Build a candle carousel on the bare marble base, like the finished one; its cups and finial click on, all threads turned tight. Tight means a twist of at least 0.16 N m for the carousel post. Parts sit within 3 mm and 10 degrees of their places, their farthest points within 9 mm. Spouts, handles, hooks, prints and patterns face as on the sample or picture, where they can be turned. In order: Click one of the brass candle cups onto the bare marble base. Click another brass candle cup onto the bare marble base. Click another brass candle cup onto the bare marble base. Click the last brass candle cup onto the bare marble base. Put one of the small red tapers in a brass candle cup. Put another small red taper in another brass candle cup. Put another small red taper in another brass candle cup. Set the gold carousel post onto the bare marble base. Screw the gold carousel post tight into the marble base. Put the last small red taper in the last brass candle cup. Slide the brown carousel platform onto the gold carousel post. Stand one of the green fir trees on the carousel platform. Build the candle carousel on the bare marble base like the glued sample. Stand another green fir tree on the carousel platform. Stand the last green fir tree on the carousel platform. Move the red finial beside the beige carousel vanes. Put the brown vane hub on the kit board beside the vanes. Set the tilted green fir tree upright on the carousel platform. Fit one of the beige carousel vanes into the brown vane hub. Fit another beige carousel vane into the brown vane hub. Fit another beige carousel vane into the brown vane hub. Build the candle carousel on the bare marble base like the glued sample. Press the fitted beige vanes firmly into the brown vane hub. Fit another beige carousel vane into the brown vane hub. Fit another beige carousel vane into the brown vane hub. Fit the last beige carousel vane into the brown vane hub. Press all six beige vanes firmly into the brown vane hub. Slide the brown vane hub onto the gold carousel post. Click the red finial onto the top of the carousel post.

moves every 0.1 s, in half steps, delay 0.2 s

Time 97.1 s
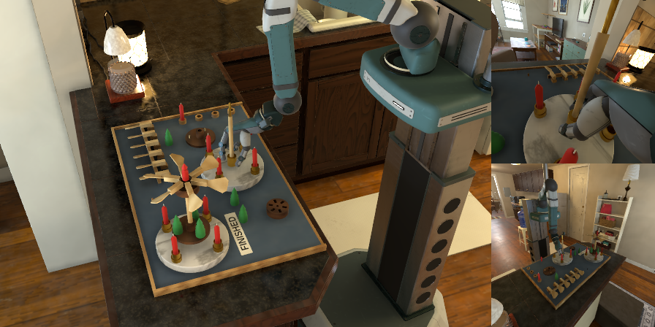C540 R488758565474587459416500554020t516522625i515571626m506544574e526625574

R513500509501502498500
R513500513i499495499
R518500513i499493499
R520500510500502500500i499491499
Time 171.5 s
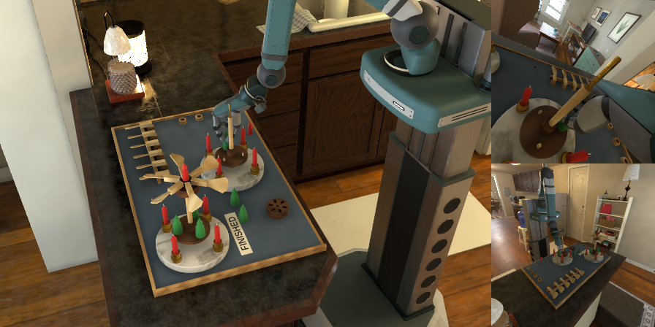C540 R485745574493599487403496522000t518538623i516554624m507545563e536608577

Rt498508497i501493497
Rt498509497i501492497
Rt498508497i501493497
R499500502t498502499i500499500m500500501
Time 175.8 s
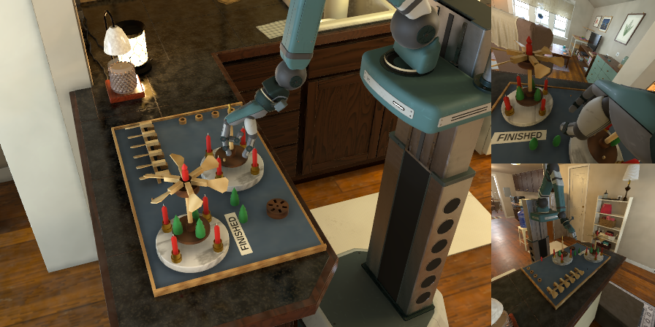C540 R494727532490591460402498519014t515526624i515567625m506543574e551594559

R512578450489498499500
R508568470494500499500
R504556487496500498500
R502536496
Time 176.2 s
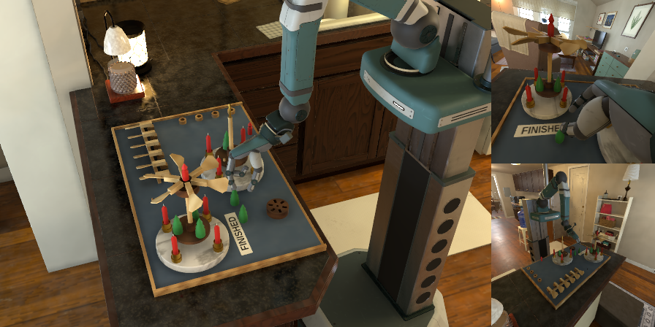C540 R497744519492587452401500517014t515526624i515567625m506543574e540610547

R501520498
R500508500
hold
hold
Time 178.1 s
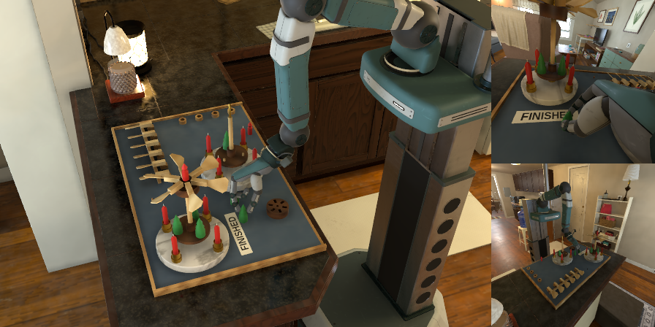C540 R497759518491587451401500517005t515532624i515561626m506543574e531627542

Rt500505499i501494498m500500499
Rt501511496i502488495m500500497
R499494502t502516494i503485494
R499486502i502487495m500500497
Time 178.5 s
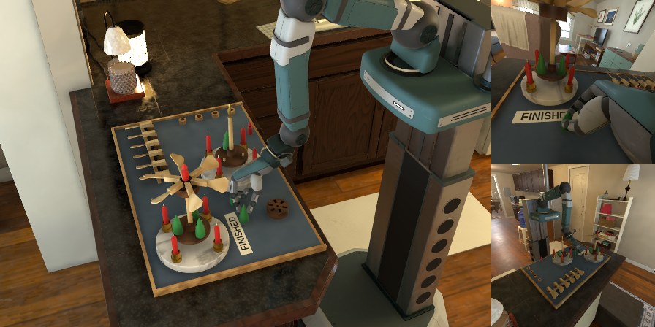C540 R497759518491587451401500517003t515532624i516558625m506543574e531627543

R500472509500502500500t502516495i502487495m500500497
R501458521500504500500t501512496i501489496m500500497
R500438536500508500500t501507498i501494498m500500497
R501426547500510500500i501495499m500500497
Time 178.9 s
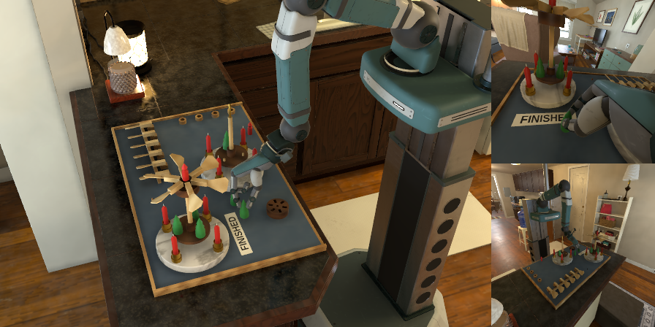C540 R497755520491587451402500518001t515534624i516557625m506544570e532624544

R502418555500512500500t501507499m500500497
R501414556500514500500t501508498i501493498m500500497
R502414559500514500500t501510498i501491497m500500497
R500416563500514500500t502511497i502489496
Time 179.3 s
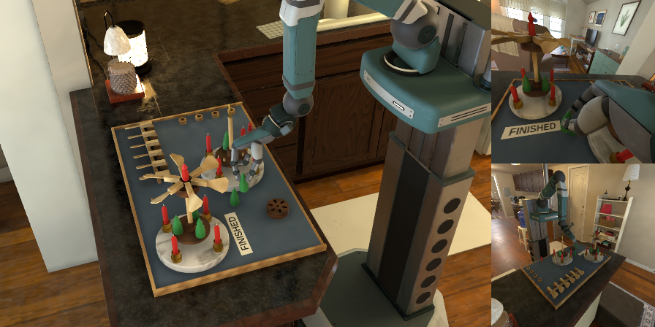C540 R497739530487587452403500526002t515533624i516558626m506544566e539610552

R501420565501516498500t502513496i502488495m500501498
R500426567501516498500t502514495i502486495
R500438563501516498500t502515495i502486495
R499450555502514496500
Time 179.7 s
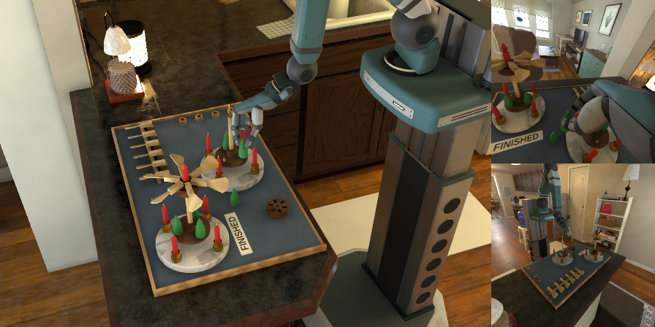C540 R498721543482587453407500537002t515534624i516557625m506544564e552593563

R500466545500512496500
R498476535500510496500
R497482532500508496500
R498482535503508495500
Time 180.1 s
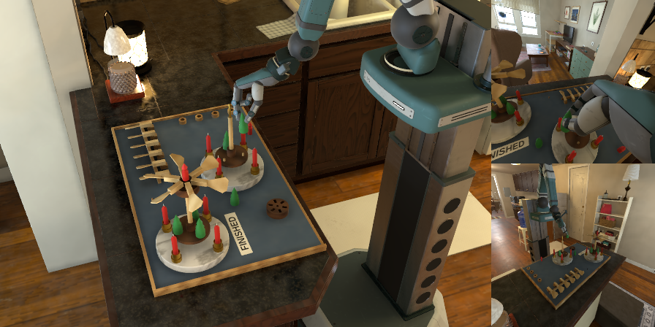C540 R498711554479587455411502546002t515534624i516557625m506545563e565584570

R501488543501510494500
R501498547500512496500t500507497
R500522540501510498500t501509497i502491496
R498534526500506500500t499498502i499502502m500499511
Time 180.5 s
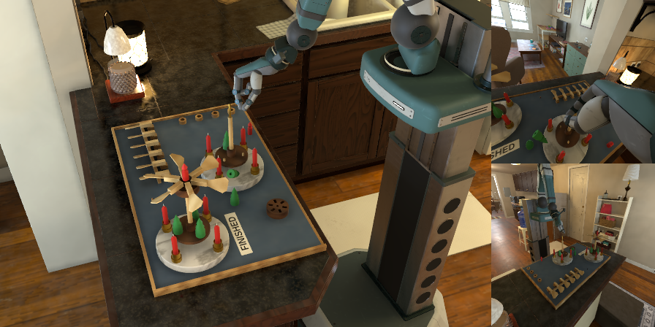C540 R498708562479588457415505552000t516541622i517551623m506545563e570582573

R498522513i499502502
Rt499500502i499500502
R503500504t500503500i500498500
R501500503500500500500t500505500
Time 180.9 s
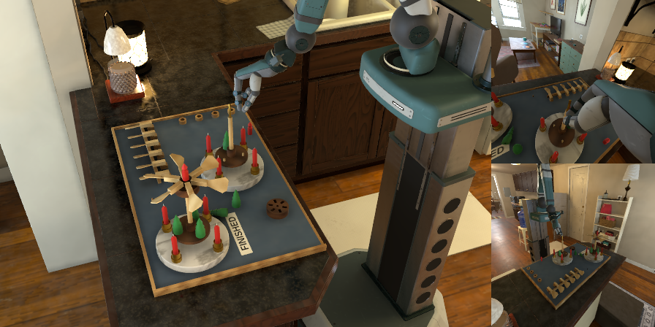C540 R497713566478588458417505555000t515539624i516553625m506543573e565584574

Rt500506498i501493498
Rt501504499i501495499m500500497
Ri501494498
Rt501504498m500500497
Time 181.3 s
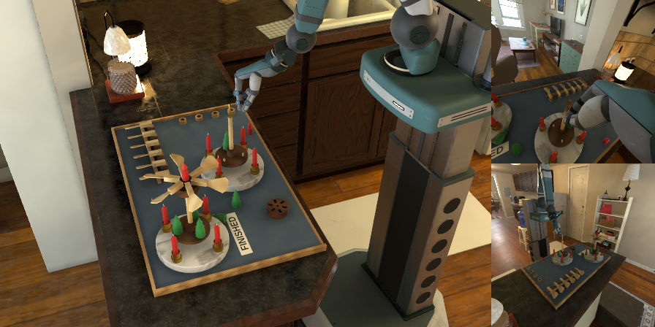C540 R498713566478588459417505555000t515541624i516552626m506544574e565584575

R501500498501500498500t500505499i500496499m500500497
R502500496500500496500t500504499i500501500m500500499
R508502488500496491500t500504500i500503501m500500501
R516506477501492489500t500503499m500500503
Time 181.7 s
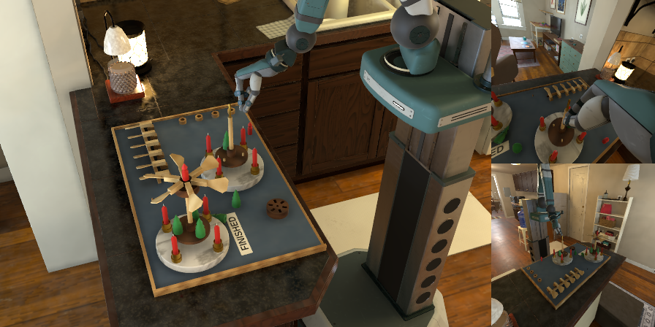C540 R498713566479588458417506555000t515538625i517549625m506544570e565584574

R525516459500488487500t500496499i499508500m500500504
R533526443501484485500t500499499i499504500
R531536433501482489500t500493500i499509500
R524546429499480497500t500498500i499504500
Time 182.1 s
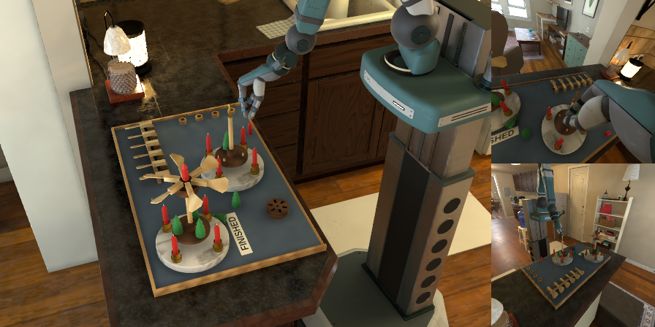C540 R502715560489590458414513550000t515538624i517554626m506544573e566583573

R509556433497482510500t500494500i499506500
R493562438495484520500t501499500i500501500
R476570445494486521500t500494500i499506500
R463574450495490520500t500498500i500502500
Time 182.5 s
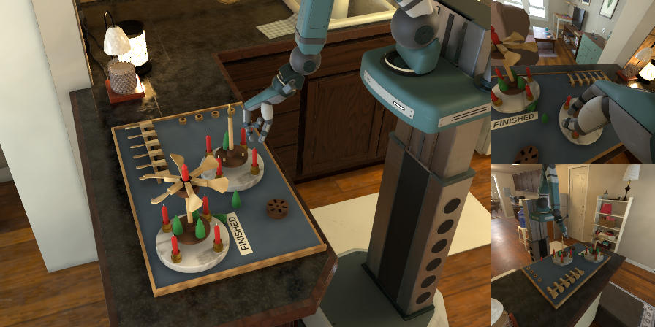C540 R506726546494590456408512538004t515533624i515561626m506544574e557589566

R454574457495492515500t500494500i500506500
R452570462496494509500t500498500i500501500
R461560471498496504500t500496500i499504500
R473546482499498502500
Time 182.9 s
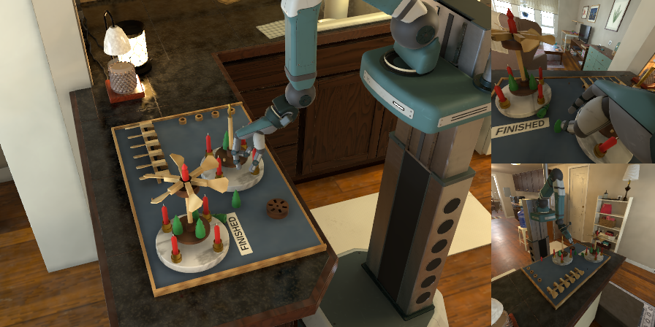C540 R498741536486587453405501530011t515529624i516565626m506544574e539607557

R485530490i500502500
R495518497i500501500
R498508499
hold
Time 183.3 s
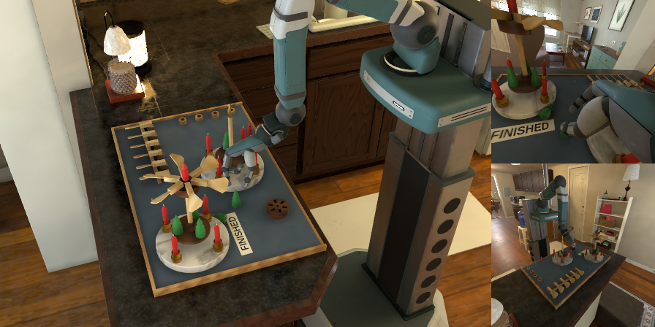C540 R493750532486587452404501529014t515526624i515567626m506544574e532618553

hold
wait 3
R501504503
R501510503
R501520503
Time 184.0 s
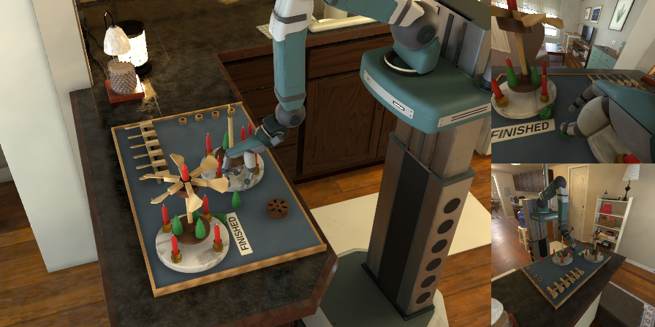C540 R492751532486587452404500529015t515526624i515567626m506544574e532619553

R501528503
R501530503
R502526501t500505500i500494500
R502520501
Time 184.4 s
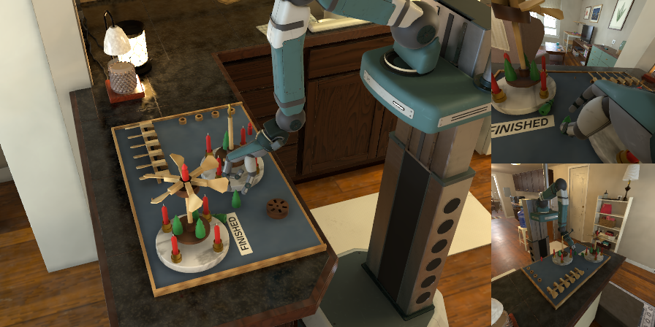C540 R493756532486587452404500529015t515526624i515567626m506544574e530623552

R500510500t500505500i500494500
R499504502t500505500i501494500
Rt500504500i501494500
Rt500505500i501493500
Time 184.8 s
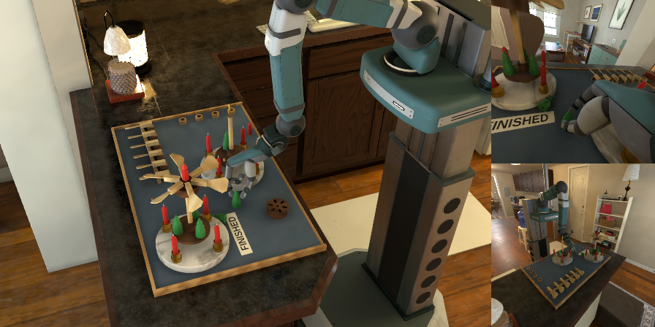C540 R493759532486587452404500529006t515531624i515561626m506544574e528627552

Rt501503499i501495498
Rt501509497i501490496m500500498
Rt502515494i503485493m500500497
R500494500t502516494m500500497
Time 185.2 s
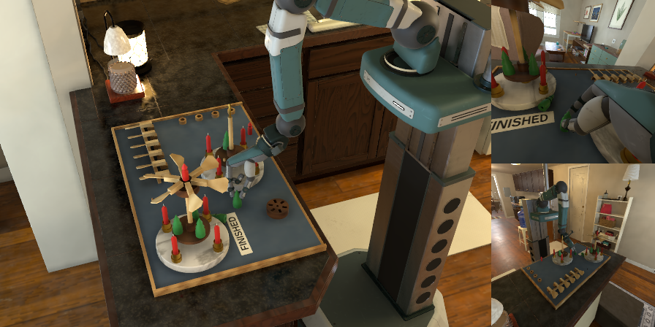C540 R493759532486587452404500529003t515532625i516557626m506544574e528627552

R500482500t501517494i502485494m500500497
R501460503t501516495m500500497
R502440510500502500500m500500497
R503420521499504502500m500500497
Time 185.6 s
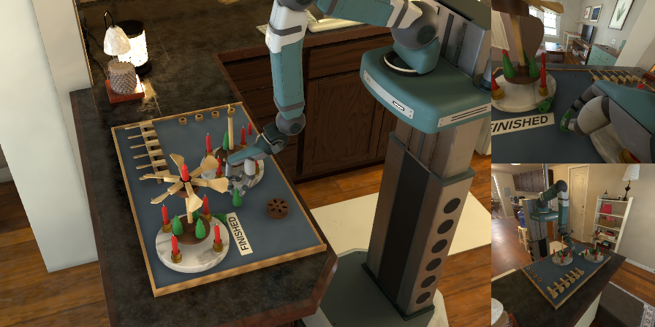C540 R493757532486587452404500529001t515534624i516557625m506544570e529626552

R504408531500506500500
R506402541500510500500m500500497
R508402547500512500500
R508406551500512500500m500500497
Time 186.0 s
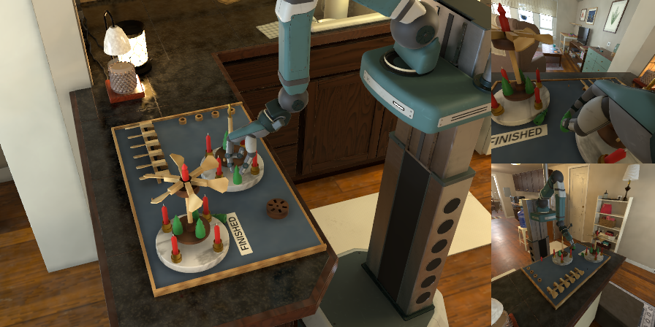C540 R493739538483587453406500533001t515534624i516557625m507544567e537610557

R506410555500512500500
R508420555501514498500
R509432554501514498500
R505450547502512496500
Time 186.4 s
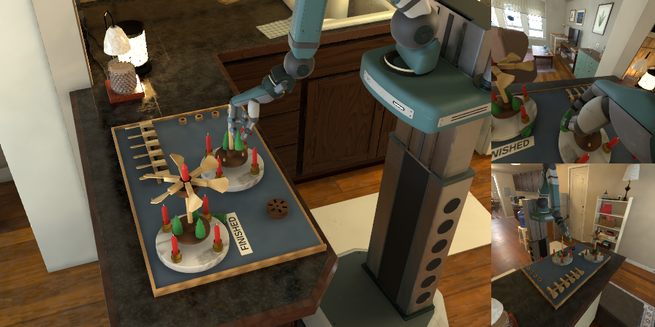C540 R495719549479586454409500542002t515534624i516557625m507544564e553592566

R504466538501510494500
R501476530501508494500
R501482530500508496500
R503488535500508496500
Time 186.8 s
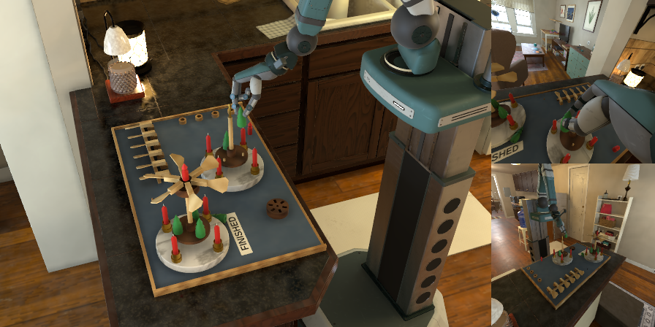C540 R497709558478587456413502549001t515534624i516557625m507544564e567583571

R505498538502508496500
R504522531502508496500
R502548523500506500500
R500574513500504504500
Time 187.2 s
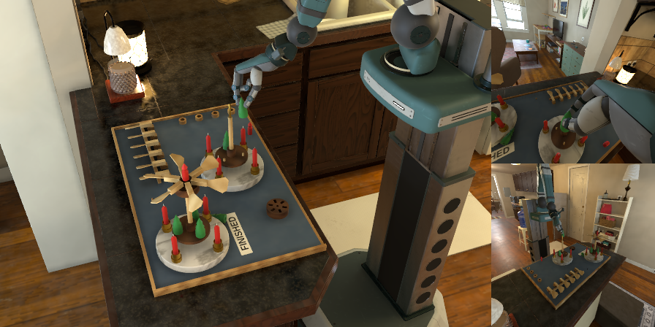C540 R498708565478588458416505554001t515534624i516557625m507544564e571581574

R501592507500502509500
R501596503500500509500
R501590503501500507500
R502574501
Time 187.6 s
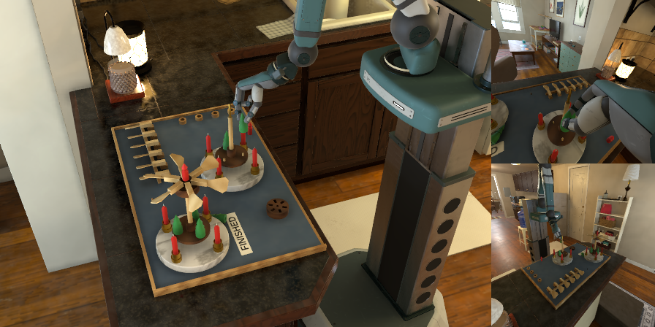C540 R498724567474587459417502556001t515534624i516557625m507544564e554590575

R502554501
R502532501
R501516503
R499506502
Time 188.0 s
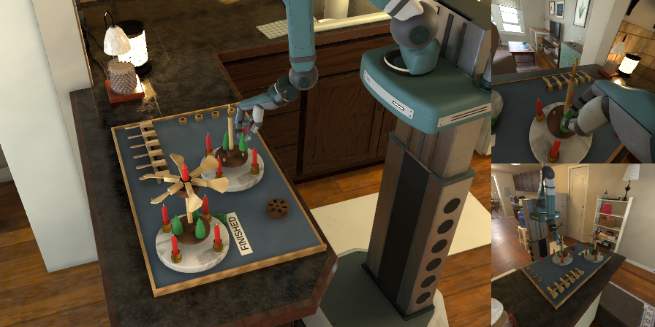C540 R498739567472587459417500556001t515534624i516557625m507544564e538606575

hold
R500500500
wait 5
R499502502501500503500t503517494i503484494m500501499
R498506504502498505500
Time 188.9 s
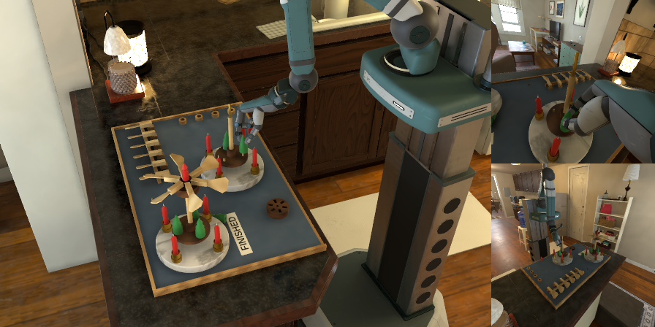C540 R498740567472587459417500556001t515534624i516557625m507544564e536608575

R499508502
R500510500
R500510500
R500510500
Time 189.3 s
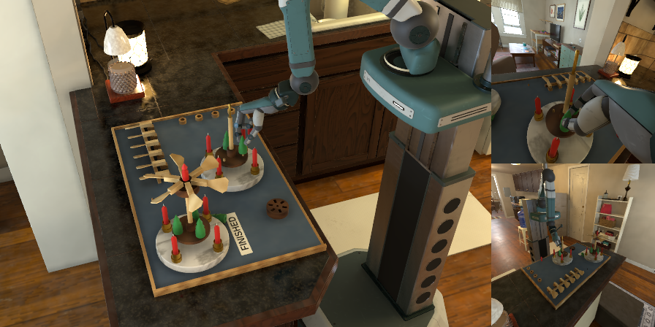C540 R497741567470586459417497555002t516534624i516557625m507545563e534610575

R499510502
R499514502
R500516500
R502516501
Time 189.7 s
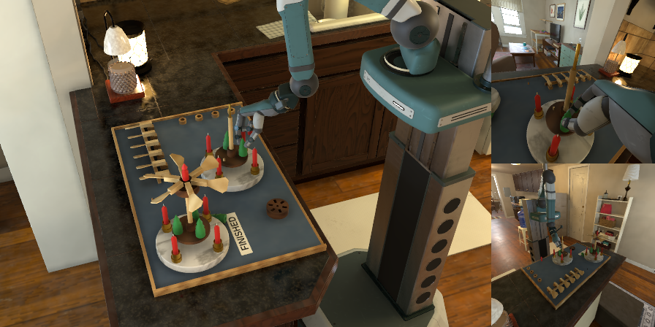C540 R497744567470586459417497555002t516534624i516557625m507545563e533612575

R502512501
hold
R500508500t500516495i502483494
hold
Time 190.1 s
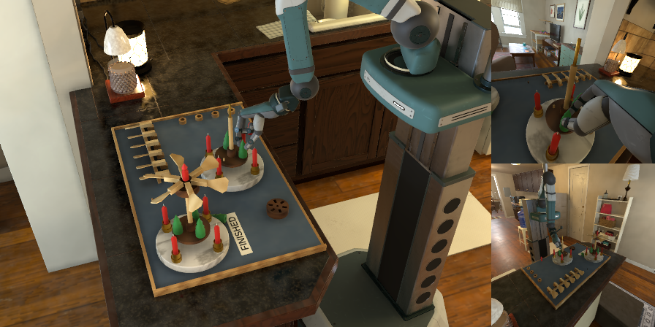C540 R498745567470586459417497556002t517534624i517557625m507545563e531615575

hold
R499506502
R498502504
R498500508501502498500
